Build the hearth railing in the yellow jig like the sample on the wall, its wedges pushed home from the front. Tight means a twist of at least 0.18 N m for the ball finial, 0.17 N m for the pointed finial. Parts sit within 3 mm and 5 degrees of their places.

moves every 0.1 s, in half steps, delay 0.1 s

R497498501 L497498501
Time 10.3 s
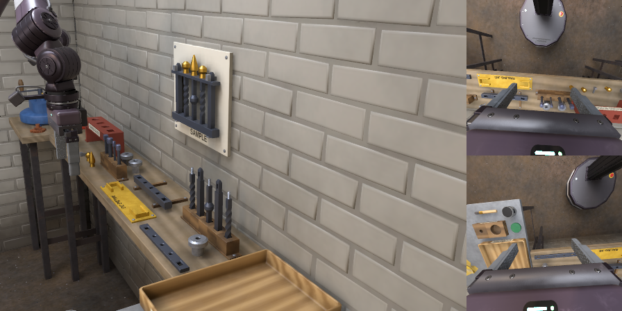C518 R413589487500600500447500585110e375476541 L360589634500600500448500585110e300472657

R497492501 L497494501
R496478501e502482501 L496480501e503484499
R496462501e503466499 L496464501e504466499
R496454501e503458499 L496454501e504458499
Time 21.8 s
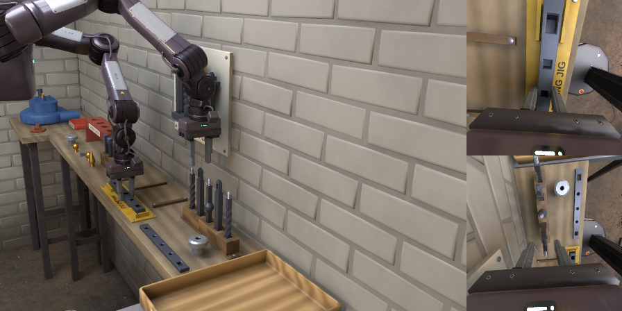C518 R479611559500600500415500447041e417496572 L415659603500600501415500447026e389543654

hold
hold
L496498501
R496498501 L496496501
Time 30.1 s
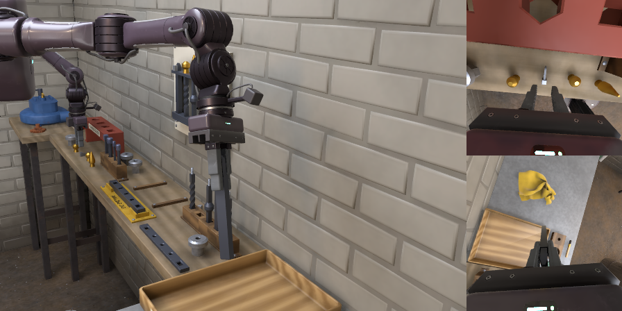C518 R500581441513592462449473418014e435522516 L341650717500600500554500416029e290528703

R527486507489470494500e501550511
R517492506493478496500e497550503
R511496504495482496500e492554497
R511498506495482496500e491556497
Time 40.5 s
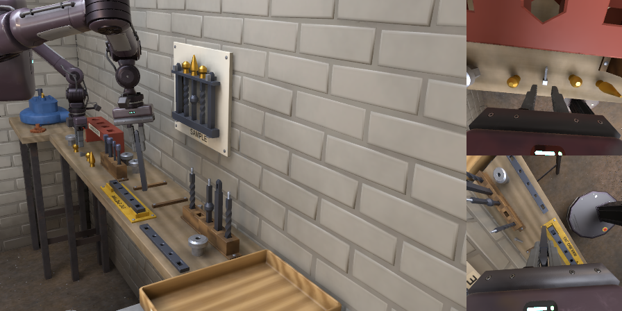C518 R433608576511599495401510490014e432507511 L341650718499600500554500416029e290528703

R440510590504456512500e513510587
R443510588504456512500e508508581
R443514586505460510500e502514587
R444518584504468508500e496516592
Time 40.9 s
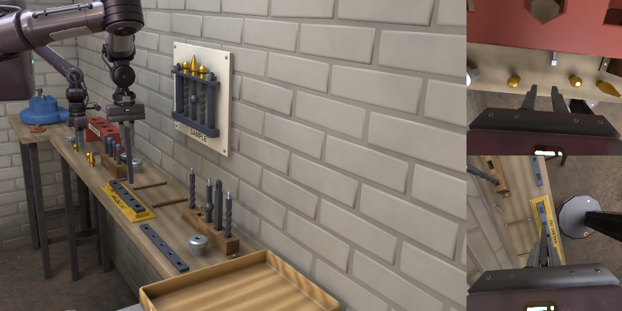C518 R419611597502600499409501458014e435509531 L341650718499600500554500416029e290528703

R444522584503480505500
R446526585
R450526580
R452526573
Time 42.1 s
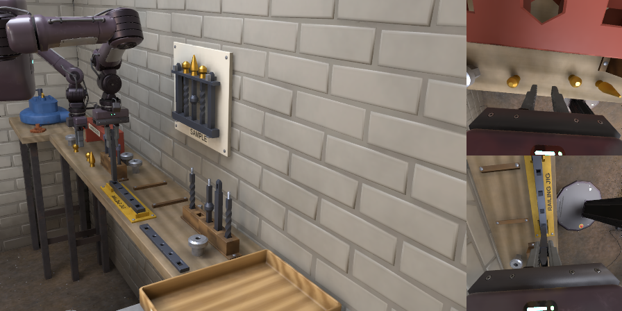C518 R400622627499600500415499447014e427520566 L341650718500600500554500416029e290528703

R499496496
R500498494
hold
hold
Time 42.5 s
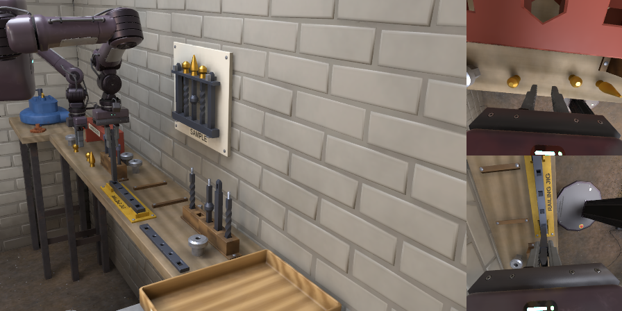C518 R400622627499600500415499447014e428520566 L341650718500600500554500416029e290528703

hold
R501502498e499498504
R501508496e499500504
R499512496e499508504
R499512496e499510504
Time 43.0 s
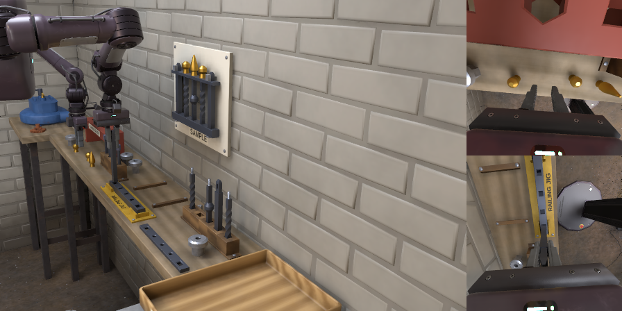C518 R400623627499600500415499447014e427520566 L341650718500600500554500416029e290527703

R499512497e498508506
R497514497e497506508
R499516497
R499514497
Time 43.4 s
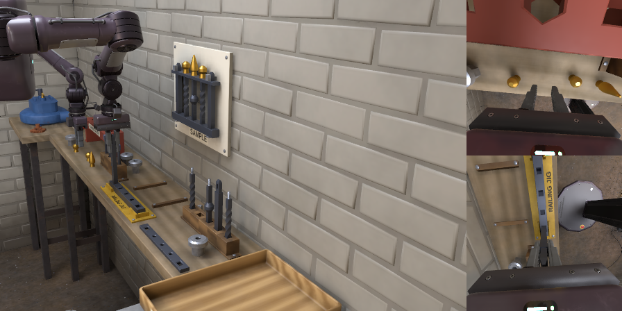C518 R400627627499600500415500447014e427522567 L341650718500600500554500416029e290528703

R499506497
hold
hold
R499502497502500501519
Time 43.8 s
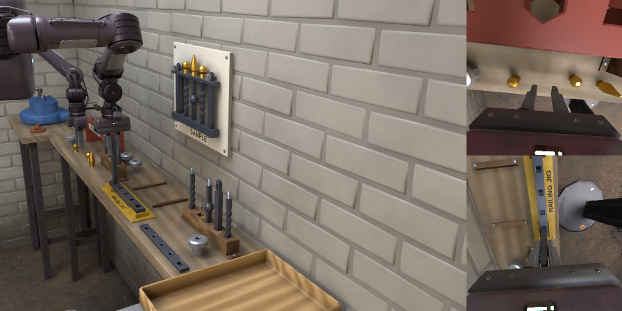C518 R400629627499600500415499447014e427523567 L341650718500600500554500416029e290527703

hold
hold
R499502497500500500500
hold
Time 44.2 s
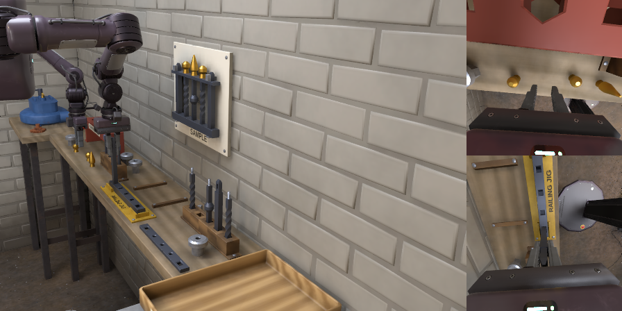C518 R400629627499600500415500447020e427523567 L341650718500600500554500416029e290527704

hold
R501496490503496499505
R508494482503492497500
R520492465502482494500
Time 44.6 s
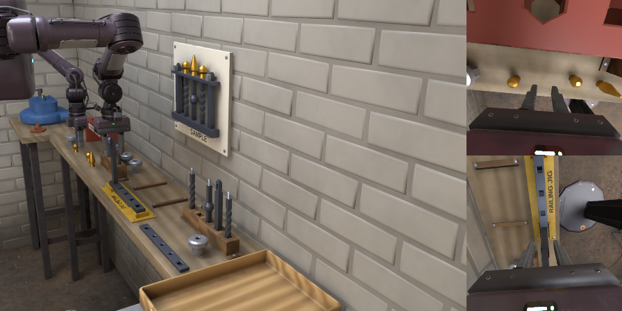C518 R401629626500600501416500445038e427523566 L341650718500600500554500416029e290527703

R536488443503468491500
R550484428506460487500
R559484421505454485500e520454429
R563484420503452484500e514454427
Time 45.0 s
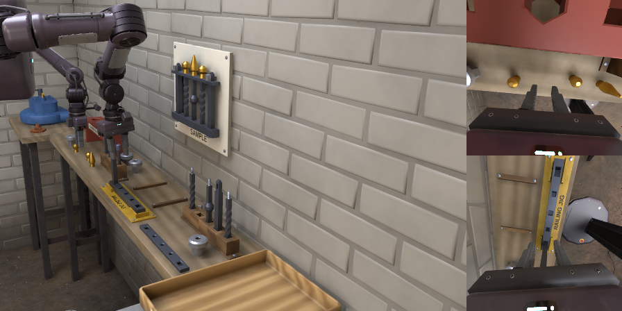C518 R410626614507600505433509426038e432518556 L341650718500600500554500416029e290527703

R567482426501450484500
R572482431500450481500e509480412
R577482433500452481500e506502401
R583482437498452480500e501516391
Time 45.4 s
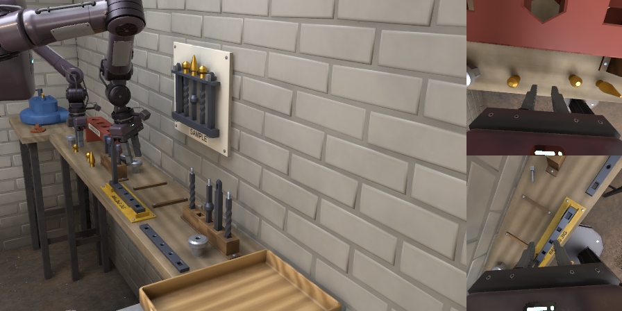C518 R426623598517598511467517407038e435509537 L341650718499600500554500416029e290528703

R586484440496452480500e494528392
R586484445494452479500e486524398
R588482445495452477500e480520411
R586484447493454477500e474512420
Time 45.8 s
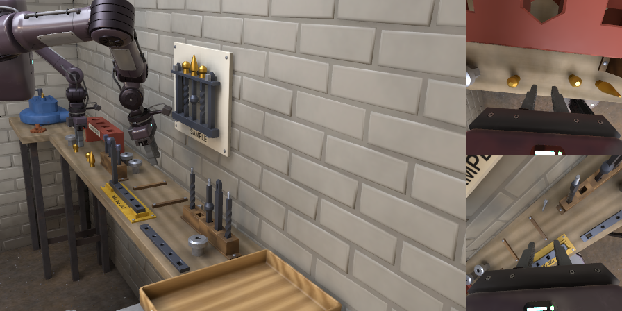C518 R446619586527595517506516402038e434514513 L341650718500600500554500416029e290528703

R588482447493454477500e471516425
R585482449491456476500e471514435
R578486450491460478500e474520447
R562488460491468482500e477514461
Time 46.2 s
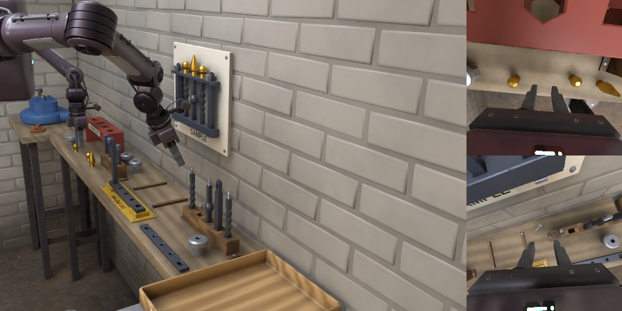C518 R466615575537590523540507409038e428517495 L341650718500600500554500416029e290528703

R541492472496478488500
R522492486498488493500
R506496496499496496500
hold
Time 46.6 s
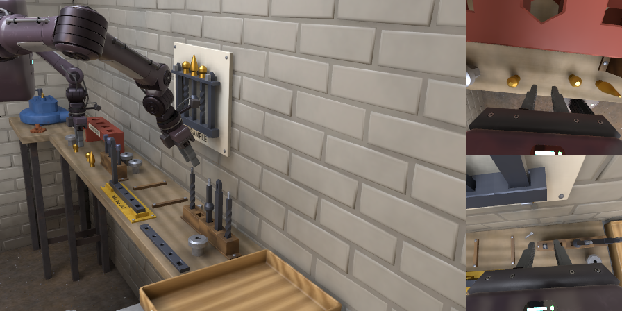C518 R474614570540588525553500415038e424519489 L341650718499600500554500416029e290528703

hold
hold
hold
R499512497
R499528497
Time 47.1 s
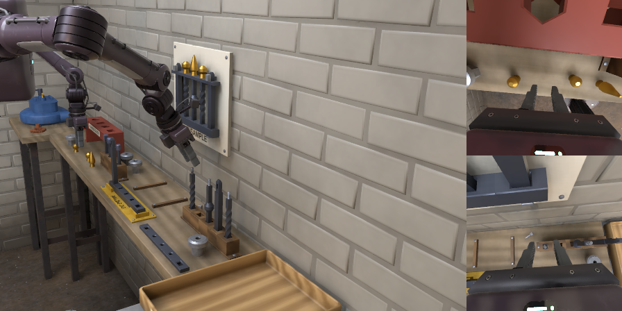C518 R474614570541588525553500415038e424519489 L341650718500600500554500416029e290528703

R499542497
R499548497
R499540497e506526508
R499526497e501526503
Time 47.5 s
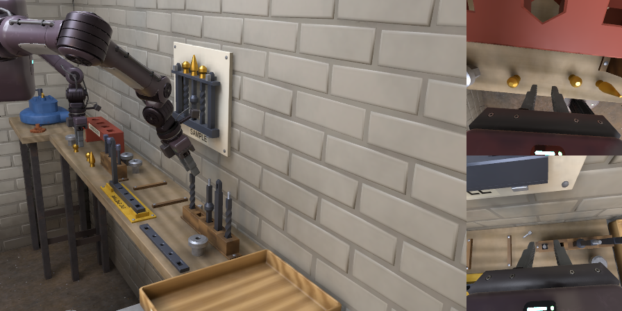C518 R474623570541588525553500415038e426522491 L341650718500600500554500416029e290528703

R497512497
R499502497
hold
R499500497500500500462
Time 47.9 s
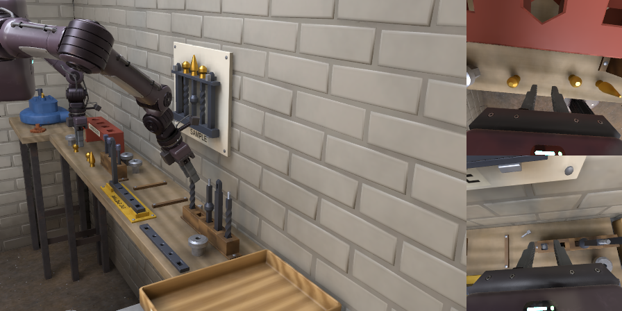C518 R474626570541588525553500415038e426525491 L341650718500600500554500416029e290528703

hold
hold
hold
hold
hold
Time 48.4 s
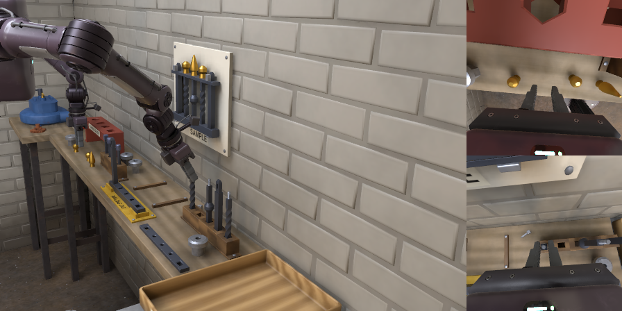C518 R474627570541588525553500415012e426525491 L341650718499600500554500416029e290528703

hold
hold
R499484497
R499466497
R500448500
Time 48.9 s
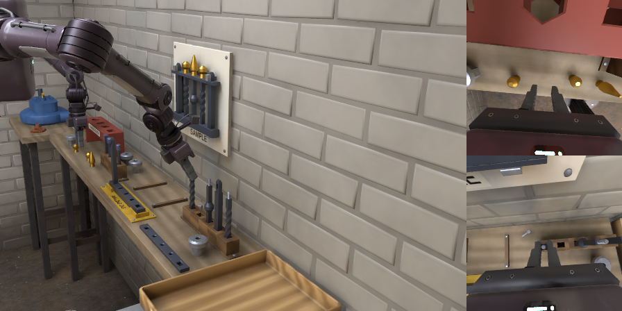C518 R474625570541588525553500415012e425525490 L341650718499600500554500416029e290528703

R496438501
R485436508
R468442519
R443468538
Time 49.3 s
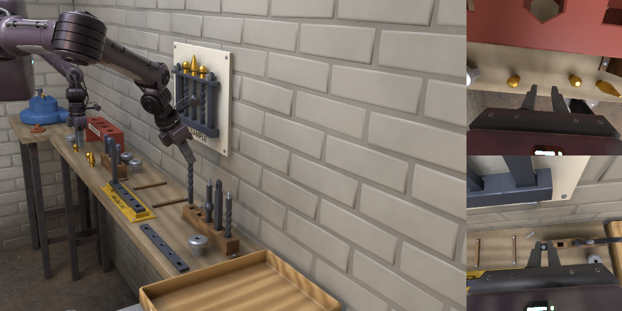C518 R472612572541588525553500415012e423521488 L341650718500600500554500416029e290528703

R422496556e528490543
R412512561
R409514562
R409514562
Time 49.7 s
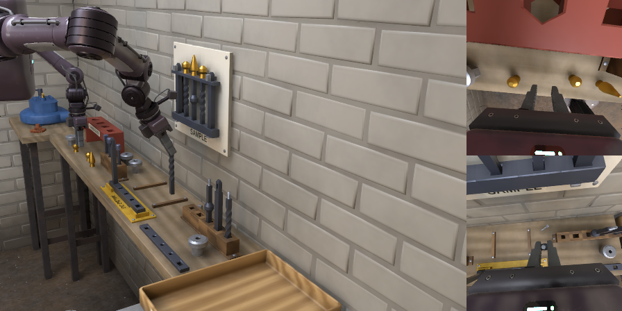C518 R455611584541588525553500415012e428519495 L341650718500600500554500416029e290528703

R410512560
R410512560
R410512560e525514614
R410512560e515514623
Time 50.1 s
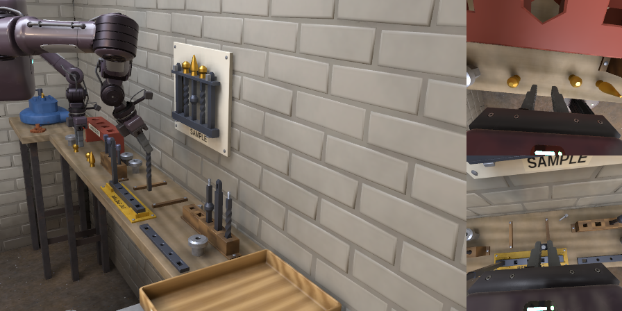C518 R434614598541588525553500415012e435522514 L341650718499600500554500416029e290528703

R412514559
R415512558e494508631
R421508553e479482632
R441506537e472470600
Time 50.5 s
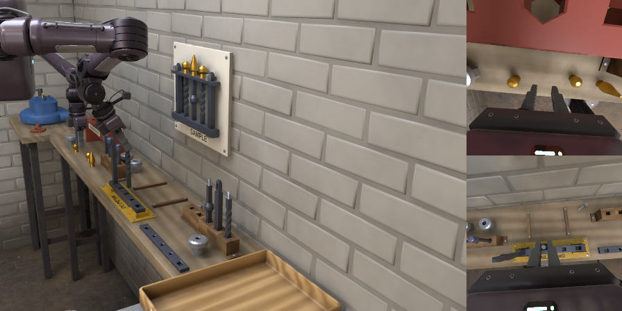C518 R415618611541588525553500415012e436525543 L341650718499600500554500416029e290528703

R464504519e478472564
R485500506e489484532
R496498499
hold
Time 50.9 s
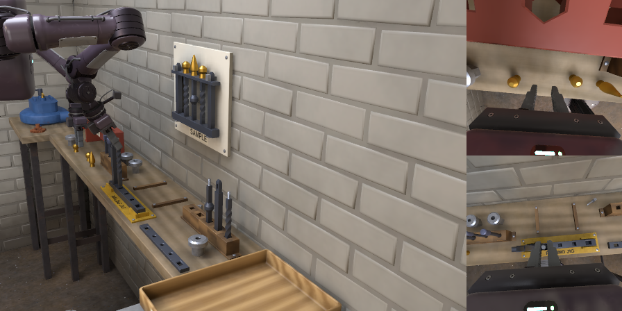C518 R409619615541588525553500415012e431520559 L341650718500600500554500416029e290528703

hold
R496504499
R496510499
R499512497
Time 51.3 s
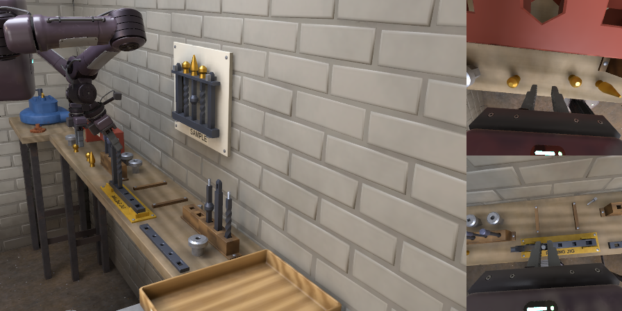C518 R408620615541588525553500415012e431520559 L341650718500600500554500416029e290528703

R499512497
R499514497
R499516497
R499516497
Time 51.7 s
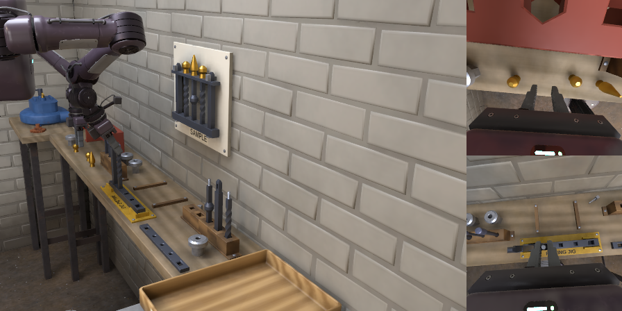C518 R409623616541588525553500415012e431523560 L341650718500600500554500416029e290528703

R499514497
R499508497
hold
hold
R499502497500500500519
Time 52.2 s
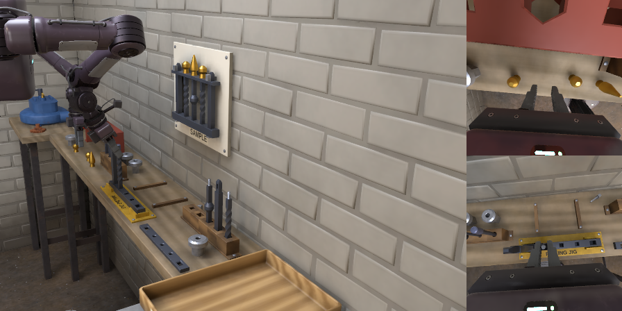C518 R409626616541588525553500415012e431525560 L341650718500600500554500416029e290528703

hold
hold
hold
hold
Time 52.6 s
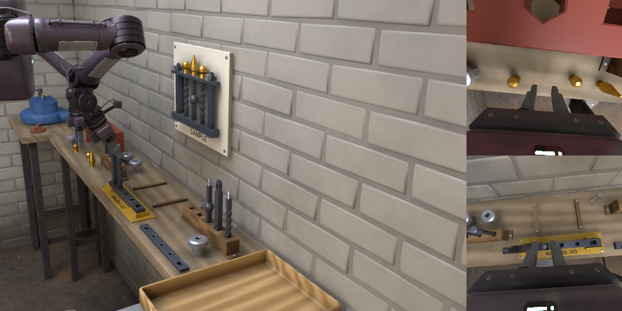C518 R409626616541588525553500415031e430525560 L341650718499600500554500416029e290528703

R497498495
R494490494500500500507
R490480492
R489460484e501474498
